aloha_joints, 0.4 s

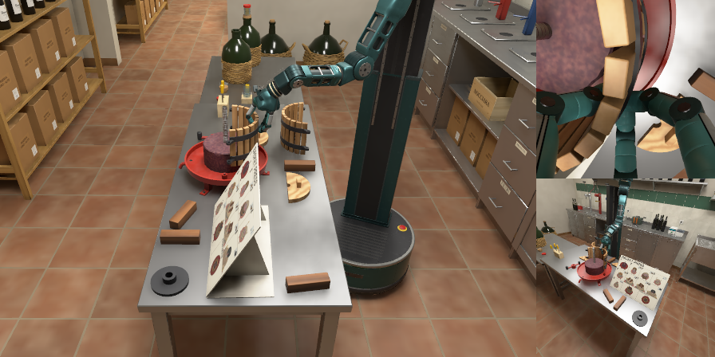R joints 44 20 77 -26 -50 -148, 423 -400 202, 7 -21 -98, -37 90 -22, 6, tips 0 -20 152, 6 3 149, -5 3 149. Torso joints 829. Base. Camera 1778 153 982, -77 -29 -57, -37 93 2
[0.766, 0.355, 1.335, -0.449, -0.867, -2.584, 0.04, 0.000, -0.020, 0.152, 0.006, 0.003, 0.149, -0.005, 0.003, 0.149, 0.829, 0.000, 0.000, 0.000]

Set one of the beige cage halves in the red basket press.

[0.777, 0.421, 1.106, -0.515, -0.720, -2.480, 0.09, 0.000, 0.005, 0.138, -0.017, -0.010, 0.129, 0.017, -0.010, 0.130, 0.829, 0.000, 0.000, -0.001]
